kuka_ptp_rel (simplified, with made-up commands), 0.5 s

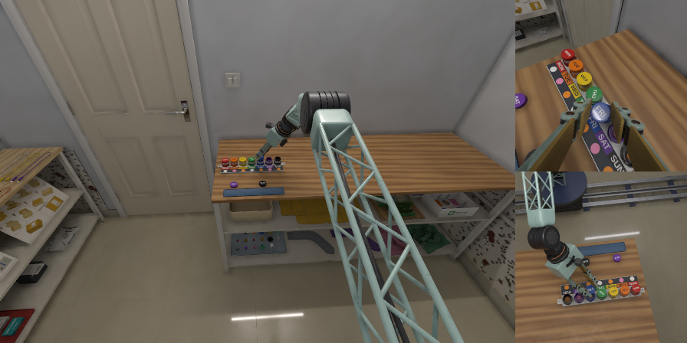R joints 2 74 49 40 44 -78, 1202 112 95, 34 43 -83, 77 -64 -2, 42. Torso joints 208. Camera 66 204 870, 78 -5 -62, -6 -100 0

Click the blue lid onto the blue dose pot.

PTP_REL {A1 0.13, A2 1.93, A3 -3.84, A4 -1.56, A5 1.41, A6 2.00}
GRIP(31.8)
